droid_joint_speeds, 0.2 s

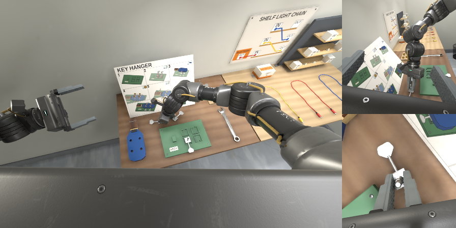R joints 61 4 -94 73 -53 -20 -110, 485 65 34, 7 35 -93, 98 -20 0, 15. L joints -30 58 23 130 -32 28 -147, 379 296 356, 47 -88 -7, -83 -41 -39, 110. Torso joints 885. Base. Camera 117 1 744, 50 0 -87, 1 -100 0

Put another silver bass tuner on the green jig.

[0.00, 0.00, 0.00, -0.01, 0.01, 0.00, -0.01, 1.00, 0.00, 0.00, 0.00, 0.00, 0.00, 0.00, 0.00, 0.00, 0.000, 0.000, 0.000, 0.00]
